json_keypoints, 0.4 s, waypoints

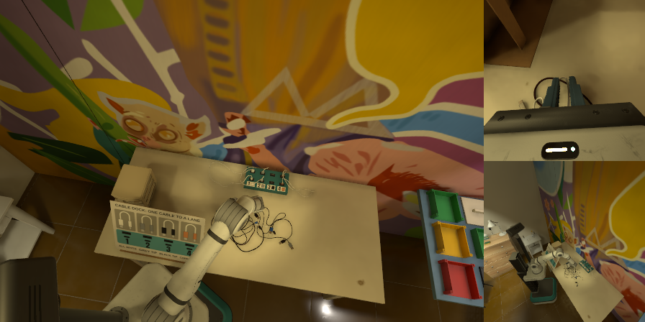R 520 153 788, -50 61 -62, 77 64 0, 16. Base. Camera 173 -166 2194, 41 26 -87, 62 -78 6
{"arm": {"points": [580.3, 80.7, 861.9, 506.2, 141.9, 788.0, 533.7, 164.6, 787.8]}, "base": [0.0, 0.0, 0.000]}

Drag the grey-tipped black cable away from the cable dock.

{"arm": {"points": [580.8, 79.4, 887.2, 507.1, 140.9, 813.1, 534.6, 163.5, 813.0]}, "base": [0.1, 0.0, 0.000]}
